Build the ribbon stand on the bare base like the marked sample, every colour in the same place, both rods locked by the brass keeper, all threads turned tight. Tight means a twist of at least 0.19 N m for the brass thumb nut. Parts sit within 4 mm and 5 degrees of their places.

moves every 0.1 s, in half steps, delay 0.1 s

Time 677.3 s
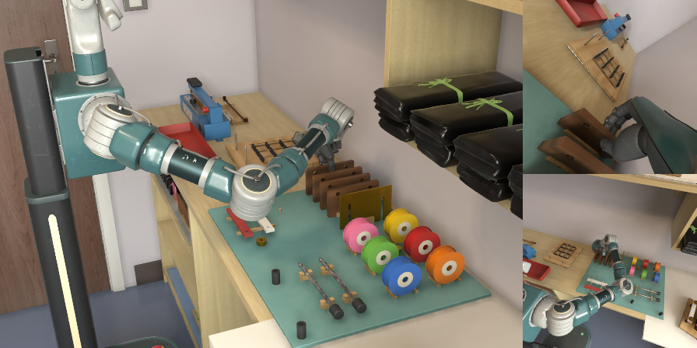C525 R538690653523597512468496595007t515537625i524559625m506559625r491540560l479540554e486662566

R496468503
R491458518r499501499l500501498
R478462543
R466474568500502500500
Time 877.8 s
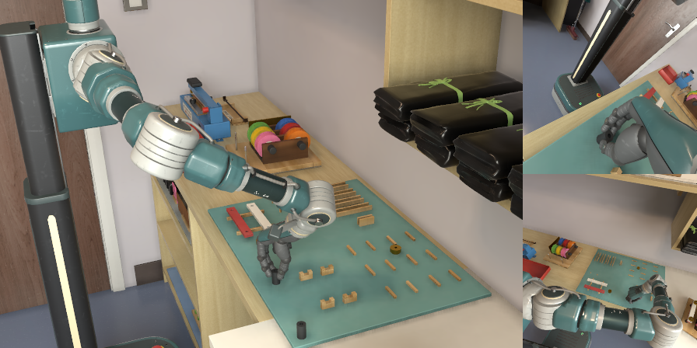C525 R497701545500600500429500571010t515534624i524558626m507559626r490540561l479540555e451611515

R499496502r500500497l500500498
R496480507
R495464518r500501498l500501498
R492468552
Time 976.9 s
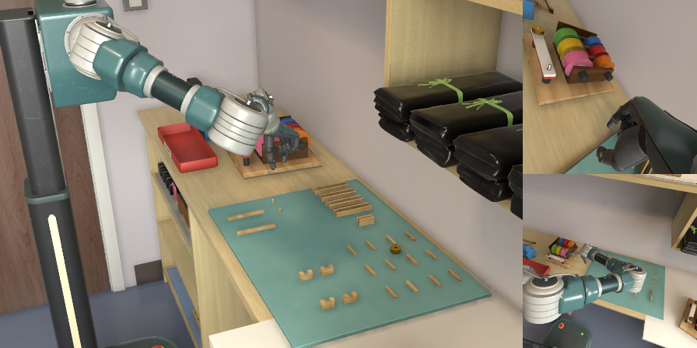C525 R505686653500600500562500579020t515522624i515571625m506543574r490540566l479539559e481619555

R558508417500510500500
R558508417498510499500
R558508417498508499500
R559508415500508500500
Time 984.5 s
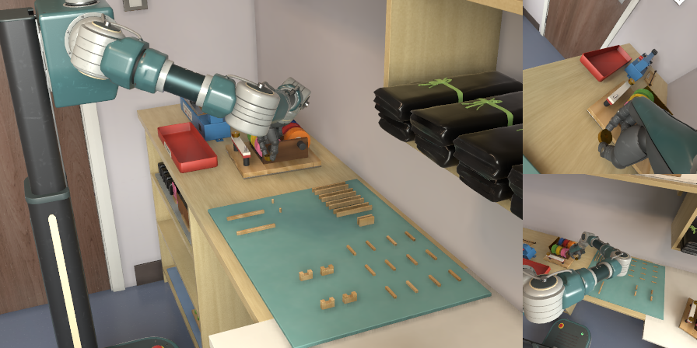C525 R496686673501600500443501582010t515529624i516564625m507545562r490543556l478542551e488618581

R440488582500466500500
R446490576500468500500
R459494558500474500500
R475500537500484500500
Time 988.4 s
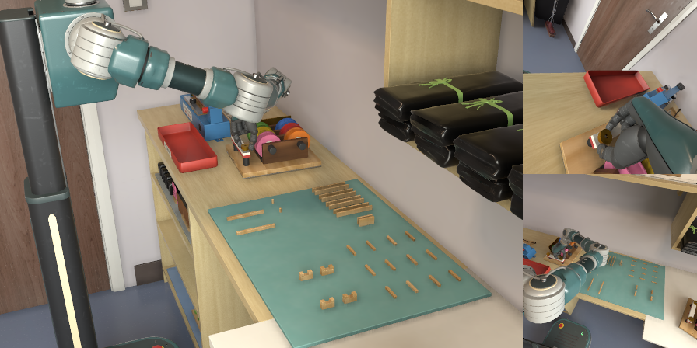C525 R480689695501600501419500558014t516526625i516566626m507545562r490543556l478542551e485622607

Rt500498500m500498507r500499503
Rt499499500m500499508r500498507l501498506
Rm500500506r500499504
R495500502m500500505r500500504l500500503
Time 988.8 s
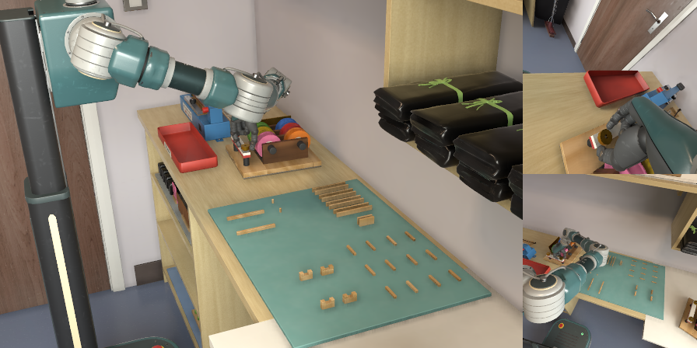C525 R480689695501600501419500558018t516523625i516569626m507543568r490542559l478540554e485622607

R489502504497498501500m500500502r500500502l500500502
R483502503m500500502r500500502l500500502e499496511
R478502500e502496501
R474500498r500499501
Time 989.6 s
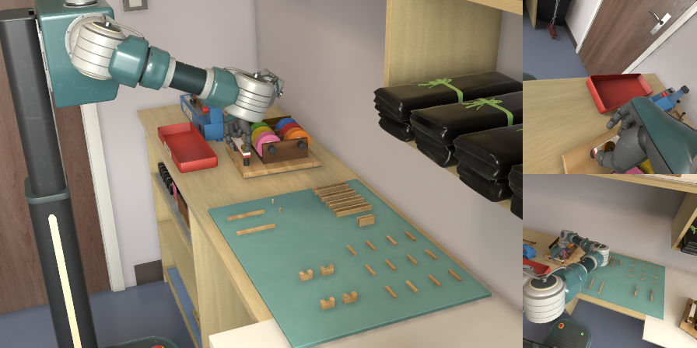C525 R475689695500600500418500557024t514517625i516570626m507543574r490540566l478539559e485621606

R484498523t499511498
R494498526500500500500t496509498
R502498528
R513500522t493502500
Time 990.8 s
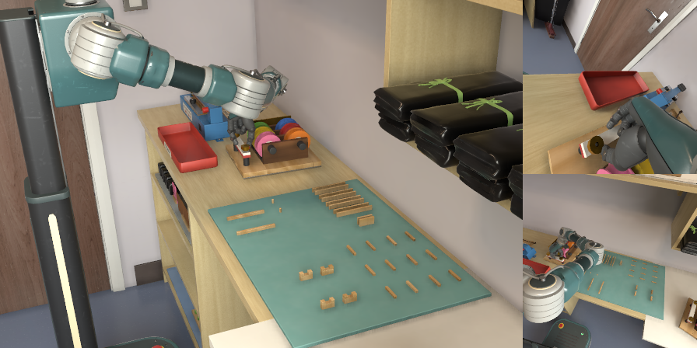C525 R478689700500600500418500557016t510525624i516570626m507543574r490540566l478539559e483622612

R486500479t507496501e507496481
R482498486t505500500
R480498495t502503500
R478500500t499505499
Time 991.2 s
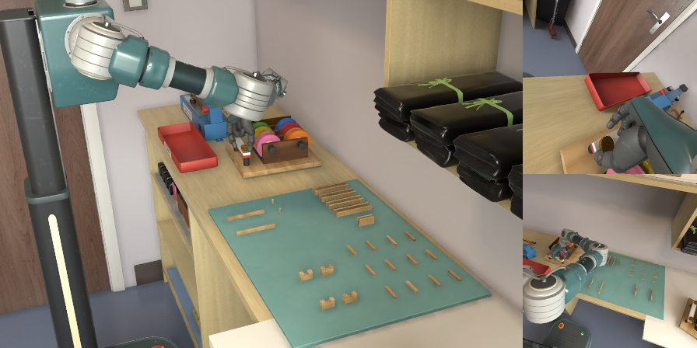C525 R477689695500600500418500558025t517517625i516570626m507543574r490540566l478539559e485621607

R479500505t497506499
R480500512t497507499
R481500520t497508499
R487500525t496509499
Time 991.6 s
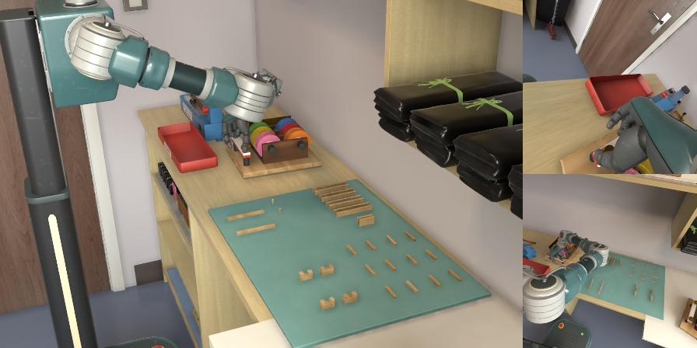C525 R473689696500600499418500558024t518517625i516570626m507543574r490540566l478539559e485622607

R494498529t494510499
R506498528t491508499
R516500522t491503499
R521500511t493499500
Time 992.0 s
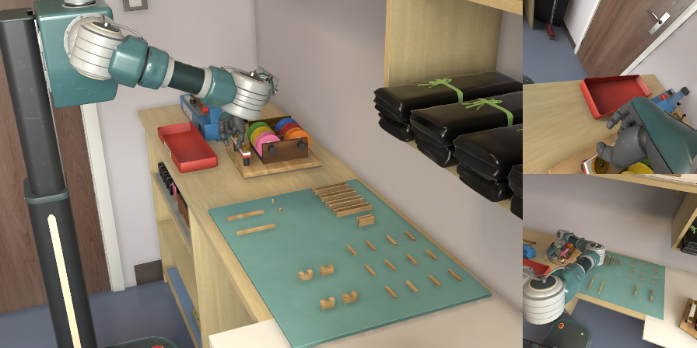C525 R472689701500600499418500558012t517529624i516570626m507543574r490540566l478539559e483622612

R521500502t498496500
R519500494t500494501
R514498489t502494501
R510498485t503494501
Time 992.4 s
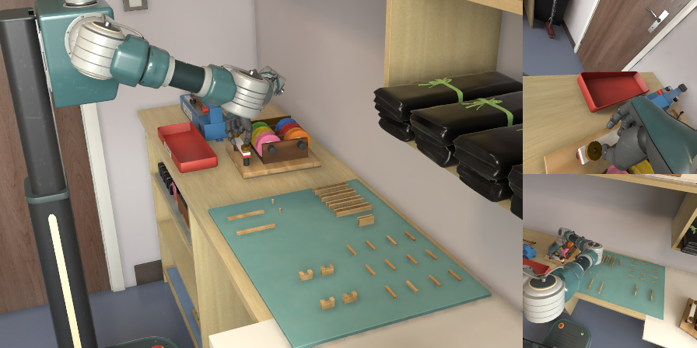C525 R477689702500600499418500558014t511528623i516570626m507543574r490540566l478539559e483622614

R505500480t504493501
R501500476t506493501
R492500476t507495501
R483500480t508498501e506496483
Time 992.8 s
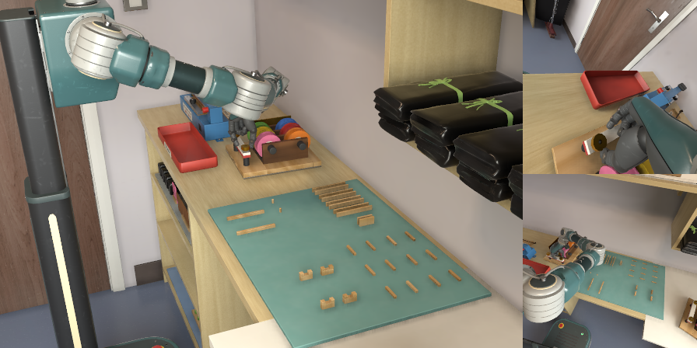C525 R479689698500600500418500557020t510522624i516570626m507543574r490540566l478539559e484622610

R478500486t507501500
R478500495t505504500
R479502503t502505500
R479500510t500506500
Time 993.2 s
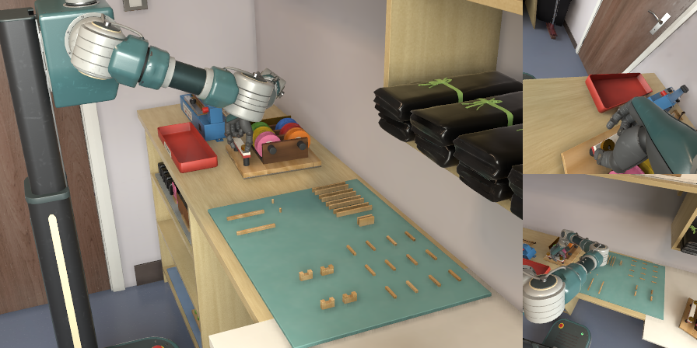C525 R476689695500600500418500558023t518518625i516570626m507543574r490540566l478539559e485621607

R482500513
R486500518t497505499
R490498524t496506499
R498498526t494506499
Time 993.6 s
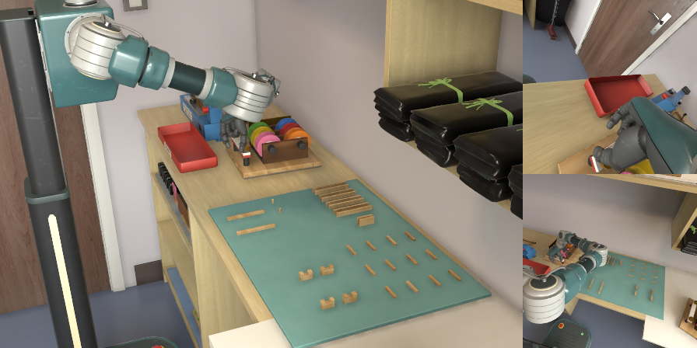C525 R472690697500600499418500558021t521521625i516570626m507543574r490540566l478539559e484622608

R510500525t492504499
R518500518t491500499
R523500507t492497500
R523500498t494494501
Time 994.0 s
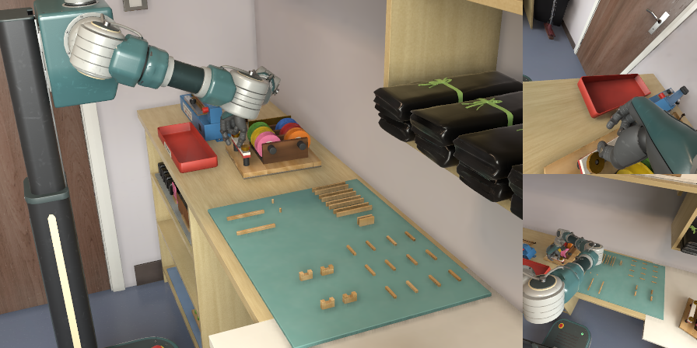C525 R473689702500600499418500558011t517530623i516570626m507543574r490540566l478539559e483622613

R518500491t497493501
R516500486t500492501
R512500481t502491501
R505500478t504492502
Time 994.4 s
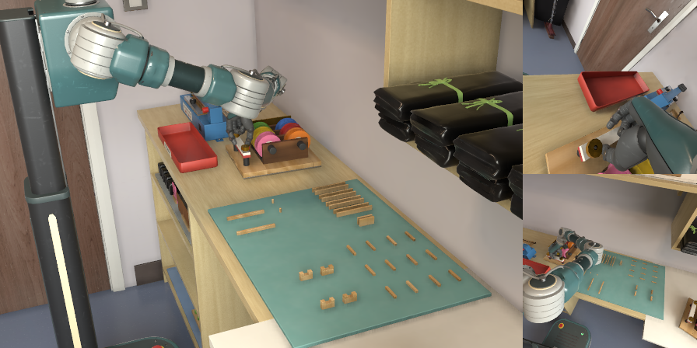C525 R477689701500600500418500557014t510528623i516570626m507543574r490540566l478539559e483622613

R498502477t505493502
R494500481t507496501
Rt507500500
Rt504502500
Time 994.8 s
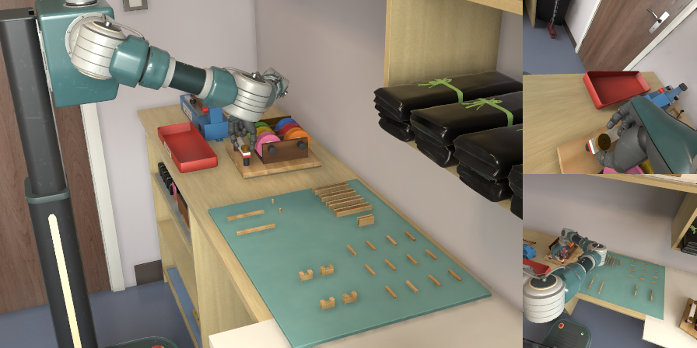C525 R478690697500600500418500558023t513518625i516570626m507543574r490540566l478539559e484622609

Rt503503500
Rt502504500
Rt501505500
R496500500t501506499
R488500496t500506499
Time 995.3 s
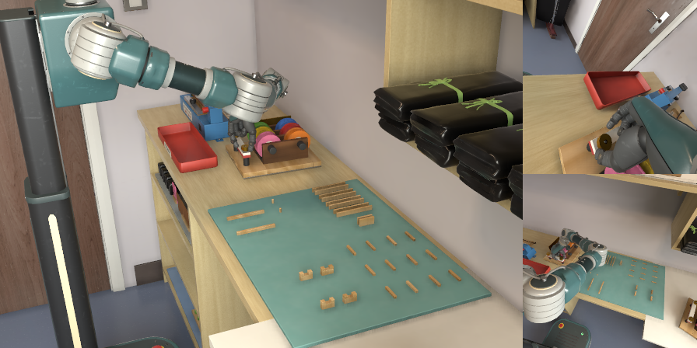C525 R478690696500600499418500558023t516519625i516570626m507543574r490540566l478539559e484622609

R481498493t500507499e505496491
R476498494t501508499e504496493
R476498499t501509499
R477500506t501510499
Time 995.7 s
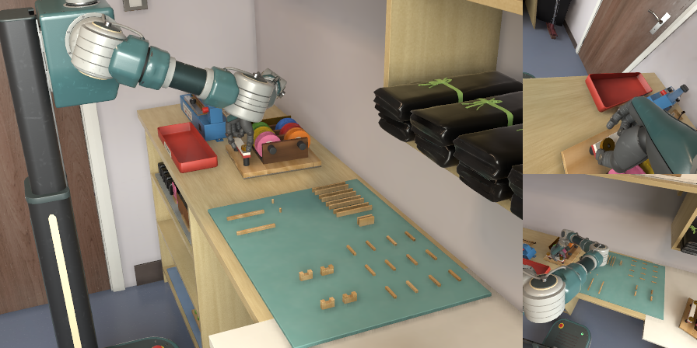C525 R476689695500600499418500558023t515519625i516570626m507543574r490540566l478539559e485622607

R479500514t500510498
R482498518t498510498
R487498520
R495500522t496504499
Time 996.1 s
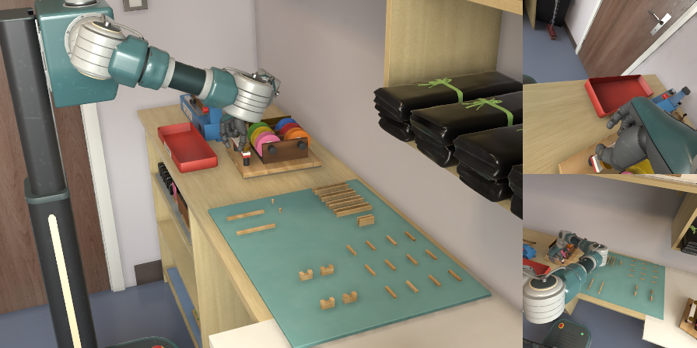C525 R472689696500600499418500558017t519525624i516570626m507543574r490540566l478539559e484622608

R502500523t497498500
R509500518t499494501
R513500513
R518500505t500494501
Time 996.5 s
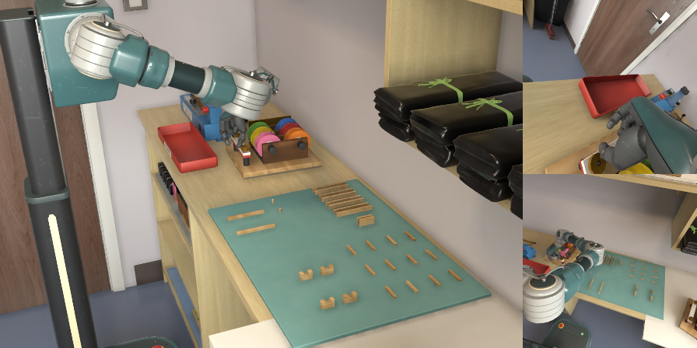C525 R472689701500600500418500557013t515528623i516570626m507543574r490540566l478539559e483622613

R519500498
R520500492t499492502
R521500486t500490502
R517502480t501488502
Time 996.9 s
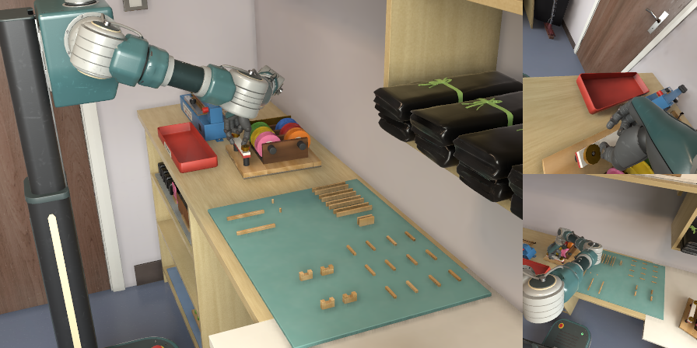C525 R476689702500600500418500557011t514530623i516570626m507543574r490540566l478539559e483622614

R509502478500500500500t503488502
R499502475t505490502
R492500476t506495501
R485500481t505500500e507496481
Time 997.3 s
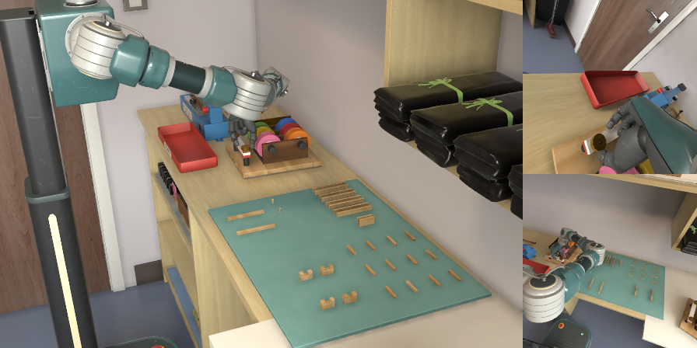C525 R479689698500600500418500557024t513517625i516570626m507543574r490540566l478539559e484622610

R484500487t501505499
R482500495t499506499
R480500499t498506499
R478498504t498507499
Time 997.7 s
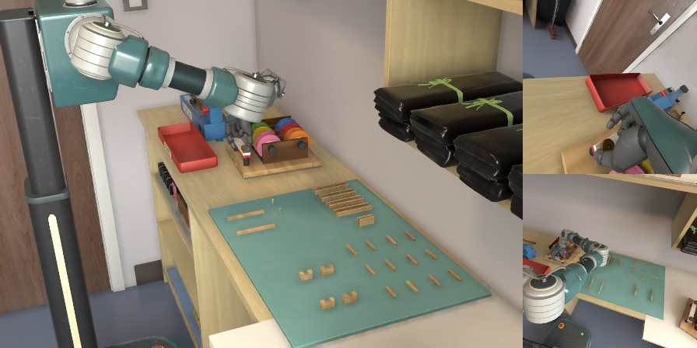C525 R476690695500600500418500557024t516518625i516570626m507543574r490540566l478539559e485622607

R478498512t499508499
R481500520t499509499
R486500524t498510499
R494498526t495509499
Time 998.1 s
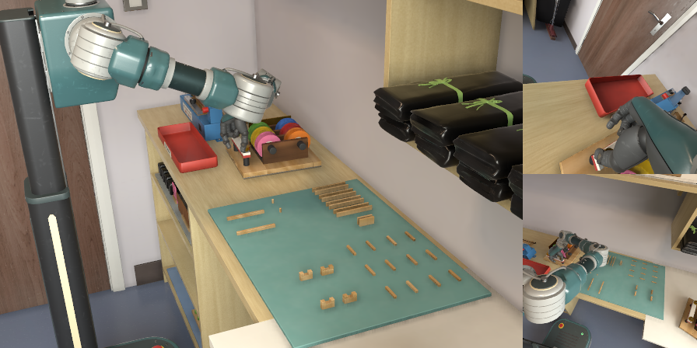C525 R472690696500600499418500558022t518520625i516570626m507543574r490540566l478539559e484622608

R503498526t493506499
R512500522t493502499
R515500514t497498500
R515500505t500496500
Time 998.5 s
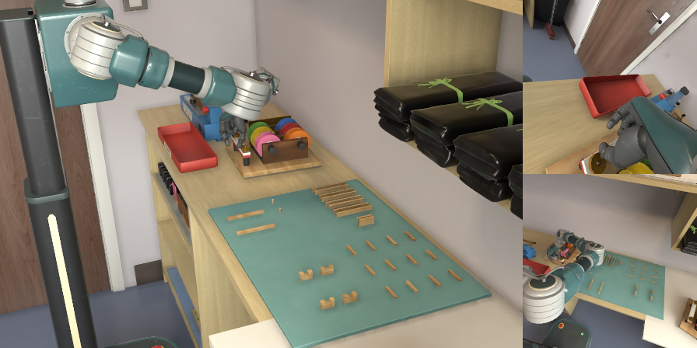C525 R472690701500600500418500557012t513530624i516570626m507543574r490540566l478539559e483622613

R516498499t501494501
R517500493t501493501
R517500488t502492501
R514502482t503490502
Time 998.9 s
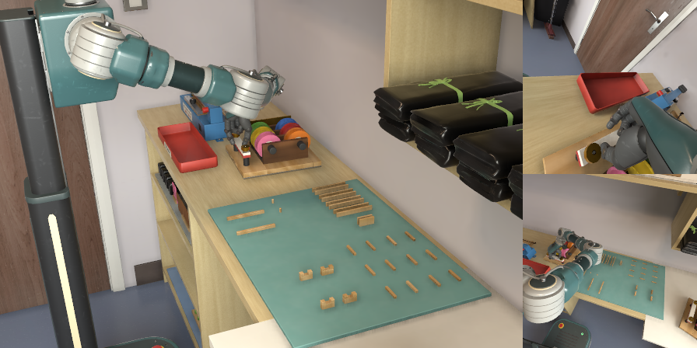C525 R476689702500600500418500557012t513530623i516570626m507543574r490540566l478539559e483622614

R509500478t504490502
R501500476t505490502
R492500476t507494501
R485500481t507498500e506496483
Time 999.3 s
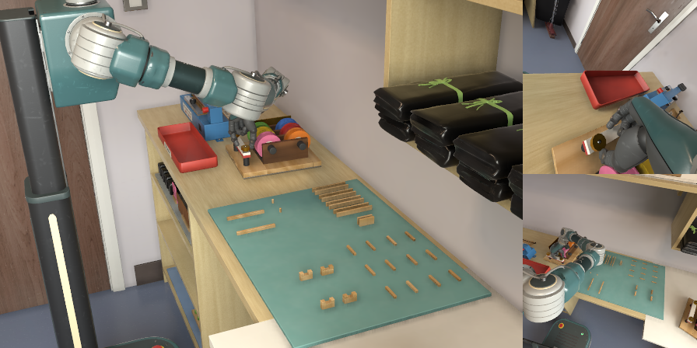C525 R479689699500600500418500557022t511520625i516570626m507543574r490540566l478539559e484622611

R482500486t505502500
R480500495t503503500
R479502498t501504500
R479500505t499505499
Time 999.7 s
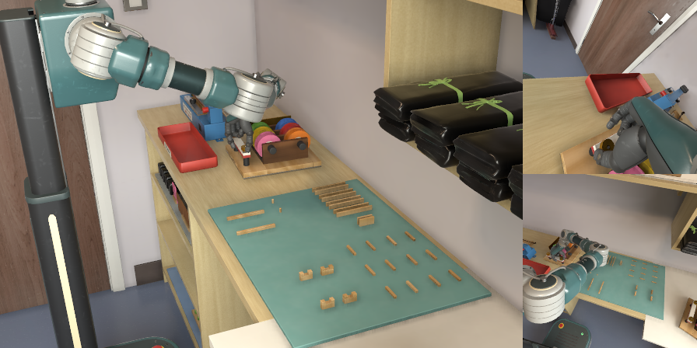C525 R476689695500600500418500557024t518517625i516570626m507543574r490540566l478539559e485622607

R481500511t498505499
R485500517t497506499
R488500519t496504499
R494498524t495505499
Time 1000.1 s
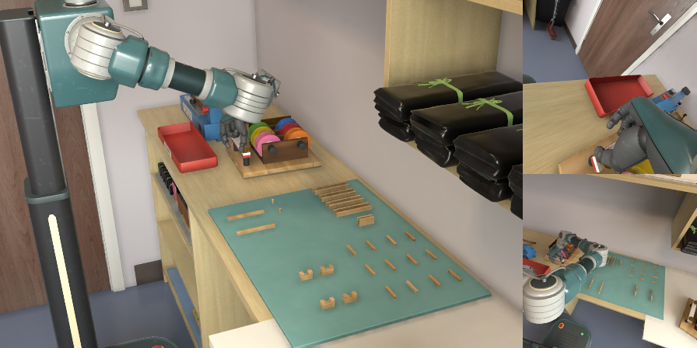C525 R472690697500600500418500558020t520521625i516570626m507543574r490540566l478539559e484622608

R503498526t493504500
R512500522t492501500
R518500514t493498500
R521500504
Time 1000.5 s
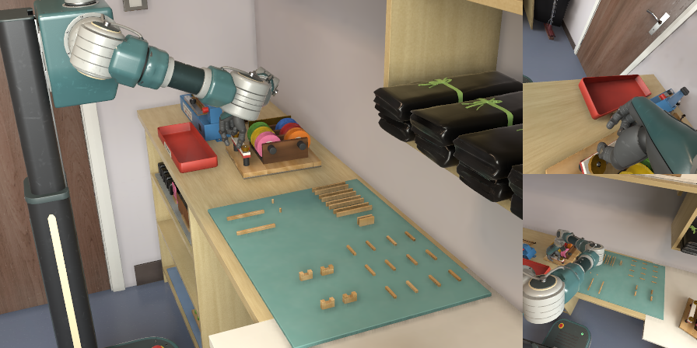C525 R472690701500600500418500557013t516528624i516570626m507543574r490540566l478539559e483622613

R519500498t498495501
R517500493t499493501
R515500488t500492502
R513502484t502491502
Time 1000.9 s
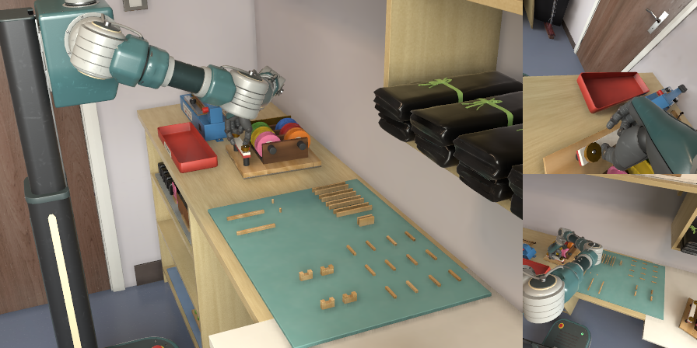C525 R476690702500600500418500557013t511529623i516570626m507543574r490540566l478539559e483622614

R508502479t503491502
R500500478t505493501
R493500478t507495500
R491500487t507499500e505496489
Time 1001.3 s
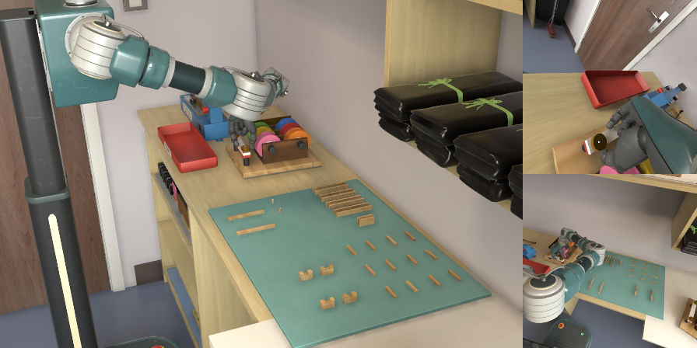C525 R479690698500600500418500557022t510520625i516570626m507543574r490540566l478539559e484622611

Rt505502500
Rt503504500
Rt501505499
Rt500506499
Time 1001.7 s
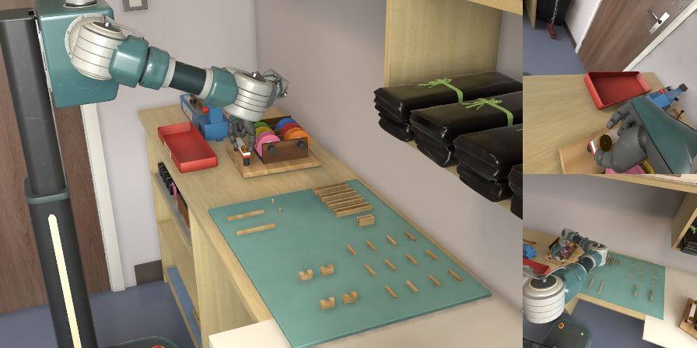C525 R478690696500600500418500557024t517517625i516570626m507543574r490540566l478539559e485622609

Rt500507499
R492498498t499507499
R487498495t499508499
R480498495t500509499
R477498497t500510499
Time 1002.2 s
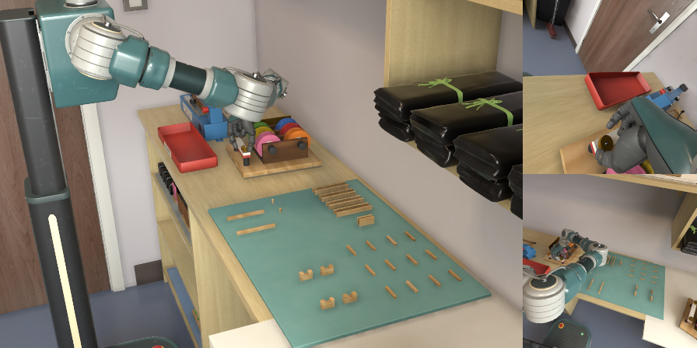C525 R477690696500600500418500558023t516519625i516570626m507543574r490540566l478539559e485622608

R476500503
R475500510t500511499
R478500516t498511498
R485498521
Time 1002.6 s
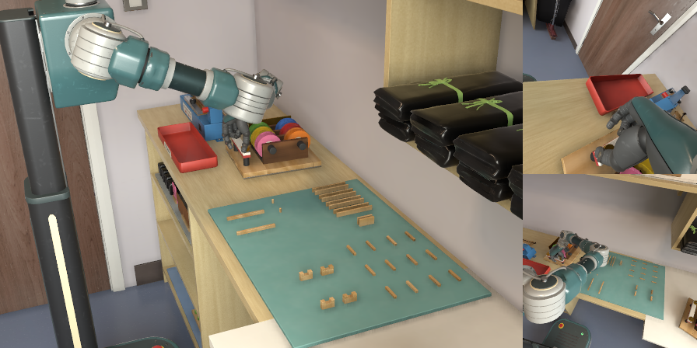C525 R473690695500600500418500558019t518522625i516570626m507543574r490540566l478539559e485622607

R491498522501500498500t495505499
R500500522t495501500
R506500519t499495501
R510500516t501493501
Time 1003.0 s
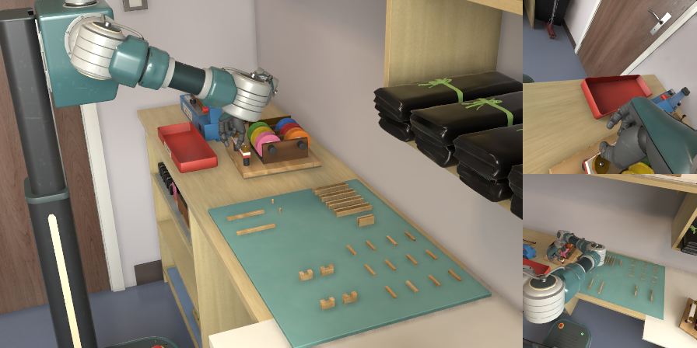C525 R472690700500600500418500557011t514531623i516570626m507543574r490540566l478539559e484623611

R515500510
R519500503t501494501
R519500494t500493501
R519500489t500491501
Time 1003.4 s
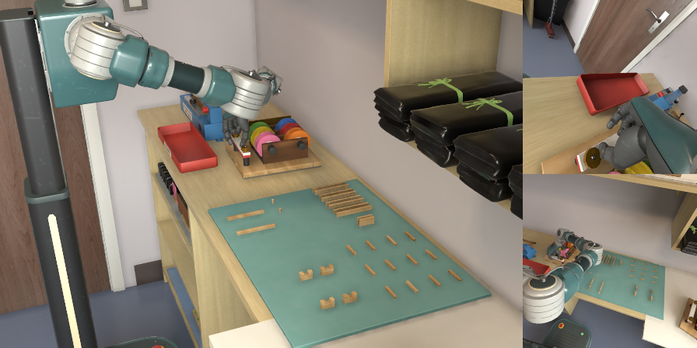C525 R475690703500600500418500557012t515529623i516570626m507543574r490540566l478539559e483622614

R517502484t500490502
R512502477t502488502
R504502475t503489502e507496481
R497500474t506492501
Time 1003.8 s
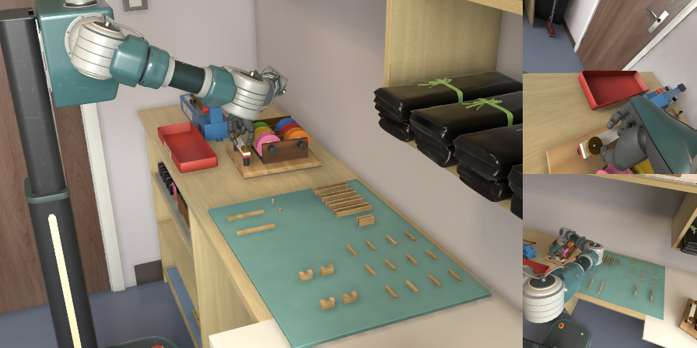C525 R478690701501600500418500557017t511524624i516570626m507543574r490540566l478539559e483622612

R493498483t506497500
R493500492t504501500
Rt500505500
Rt499507499
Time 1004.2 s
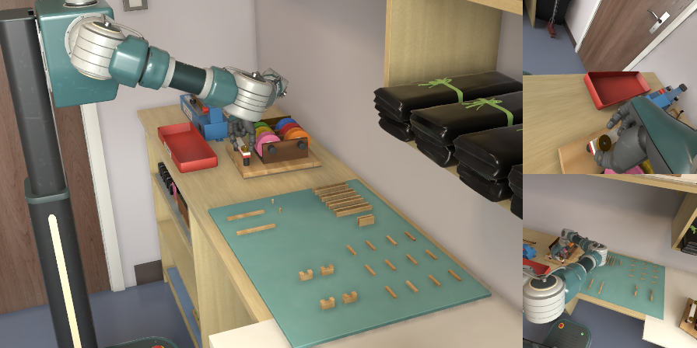C525 R478690697500600500418500558025t516516625i516570626m507543574r490540566l478539559e484622609

Rt498508499
R496498500t498508499
R492498498t499508499
R488500496499500502500t499509499
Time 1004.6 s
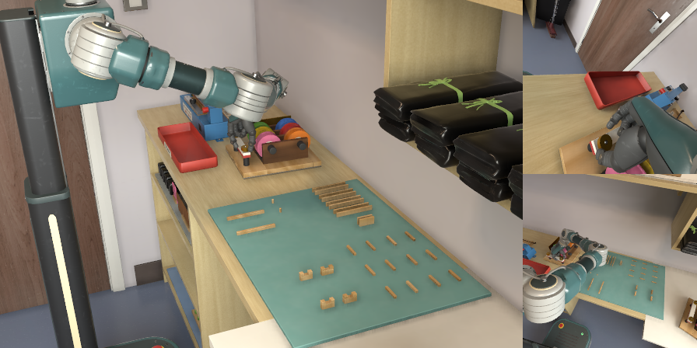C525 R478690696500600500418500558022t515519625i516570626m507543574r490540566l478539559e485622608

R484500496
R480498499t501510499
R479498501t502511498
R480500503t502512498
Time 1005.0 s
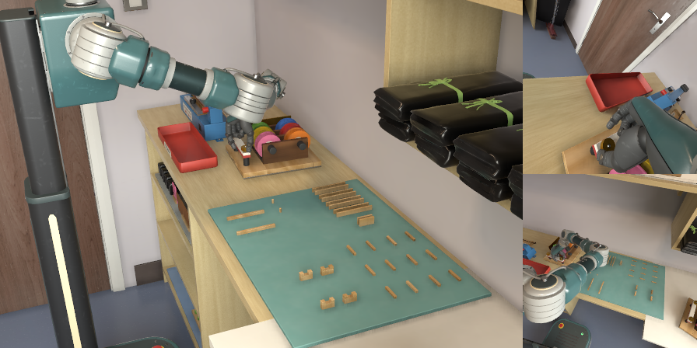C525 R476690695500600499418500558023t514519625i516570626m507543574r490540566l478539559e485622607

R483500507t501513498
R484498510t500512498
R485498512t498511498
R488498514t496508498
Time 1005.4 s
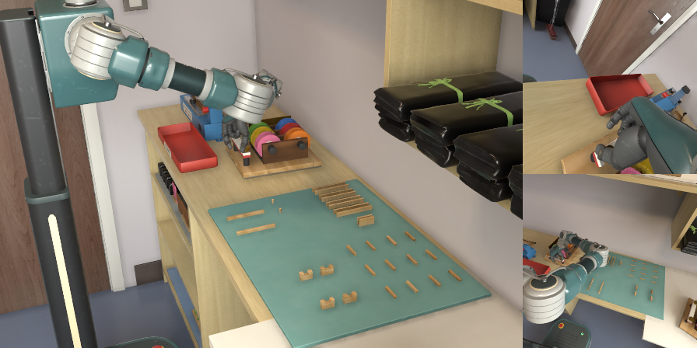C525 R473690695499600499418500558016t519526624i516570626m507543574r490540566l478539559e485622607

R490498515
R494500512t496500500
R495500511t497497500
R495500509t499493501
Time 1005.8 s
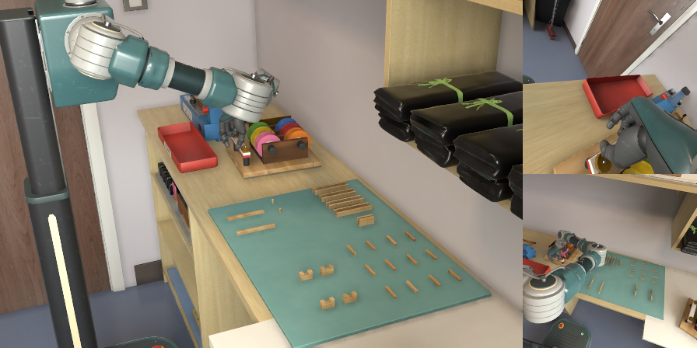C525 R472690698499600499418500558009t515532623i516570626m507543574r490540566l478539559e484623609

R499500511t500492502
R501500512t501493502
R504500511t500493502
R504500506t499493501
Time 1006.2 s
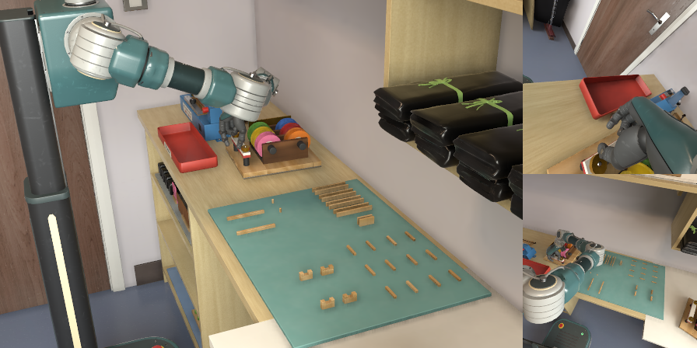C525 R472690701499600499418500558014t516527624i516570626m507543574r490540566l478539559e483623612

Rt498493501
Rt497493500
Rt496492500
hold
R506500501501500498500t495491501
R510500503
R513502505t494491501
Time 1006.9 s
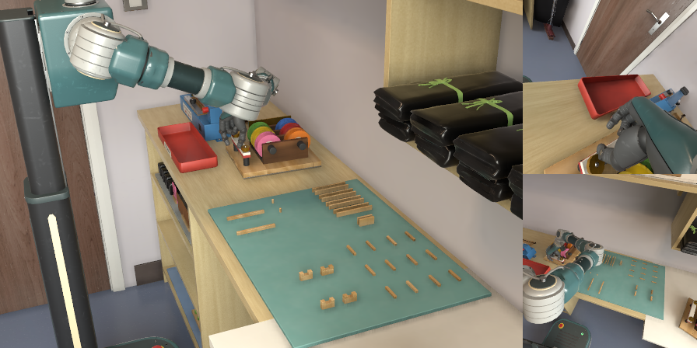C525 R472689702499600500418500558016t517526624i516570626m507543574r490540566l478539559e483623613

R516502504t494490501
R516502499t494489501
R517502497t495488501
R517502493t496487501
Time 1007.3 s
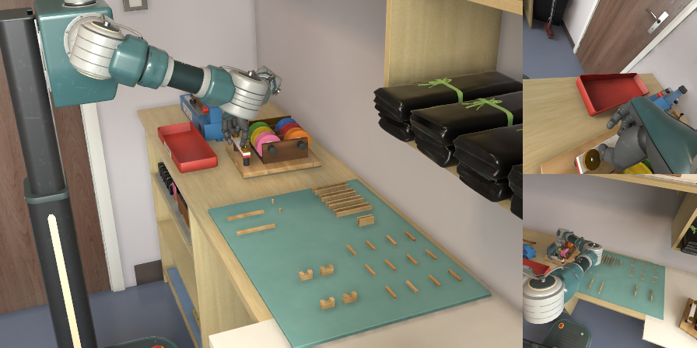C525 R474689703500600500418500558015t515527624i516570626m507543574r490540566l478539559e482623614

R511500492t500490500
R507498490t502495500
R505498491t504504500
R504500493t504508500e503494495
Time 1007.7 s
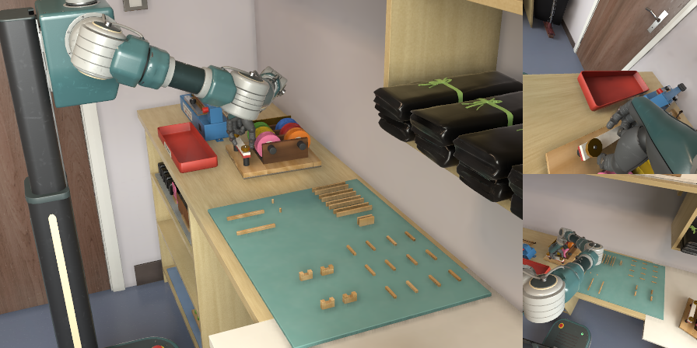C525 R477690701500600500418500558027t511514624i516570626m507543574r490540566l478539559e483622613

R502500492t504509500
R501500489t504508500
R497500487t505507500
R496498491t506506500
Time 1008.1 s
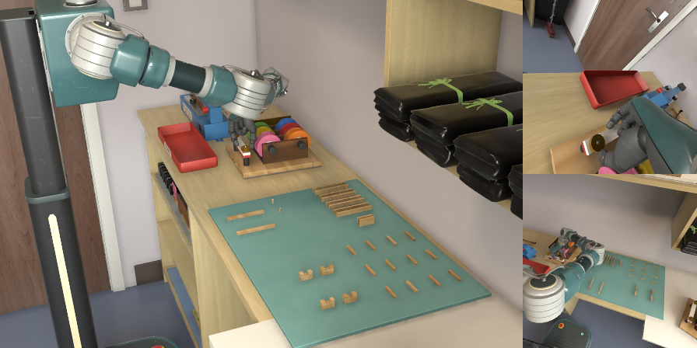C525 R479690700500600500418500558020t511521625i516570626m507543574r490540566l478539559e484622612

Rt508505500
Rt509504499
R493500496t510504499
R495500497t511504499
R497498501t511505499
